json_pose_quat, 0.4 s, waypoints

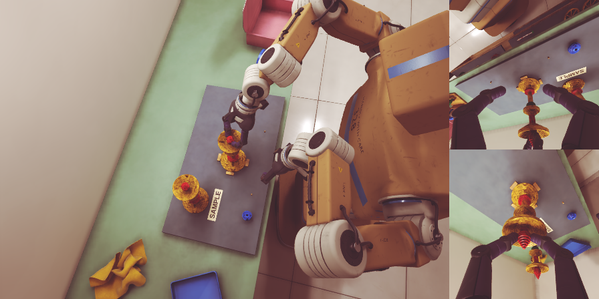R 471 18 1033, 30 23 -93, -60 80 0, 18, tips 0 -17 145, 0 17 146. L 343 82 994, 27 -17 -95, 54 84 0, 60, tips 0 39 138, 0 -38 138. Base. Camera 393 382 1853, 11 -37 -92, -99 -9 -8
{"right": {"position": [0.471, 0.018, 1.033], "rotation": [0.179, -0.310, 0.932, 0.061], "gripper": 0.018, "thumb": [0.000, -0.017, 0.145], "index": [0.000, 0.017, 0.146]}, "left": {"position": [0.343, 0.082, 0.994], "rotation": [0.153, 0.276, 0.948, -0.044], "gripper": 0.060, "thumb": [0.000, 0.039, 0.138], "index": [0.000, -0.038, 0.138]}, "base": [0.000, 0.000, 0.000]}

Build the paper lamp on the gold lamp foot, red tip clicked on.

{"right": {"position": [0.472, 0.017, 1.029], "gripper": 0.002, "thumb": [0.000, -0.003, 0.140], "index": [0.000, -0.004, 0.137]}, "left": {"index": [0.000, -0.038, 0.139]}}
